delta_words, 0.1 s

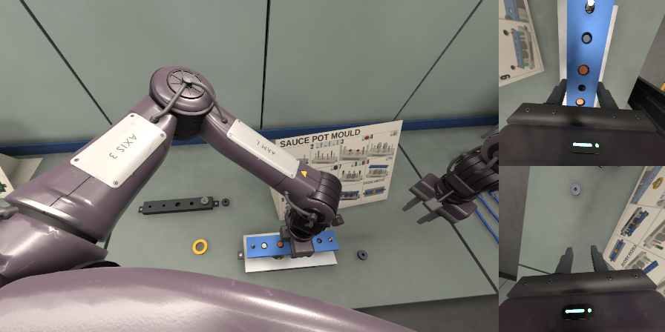R 458 548 230, 0 100 0, -55 0 83, 34. L 123 625 171, 0 100 0, 8 0 -100, 56. Base. Camera 1580, 0 81 58, 100 0 0

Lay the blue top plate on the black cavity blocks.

R right 0 open 18 L left 1 open 12 B500500500
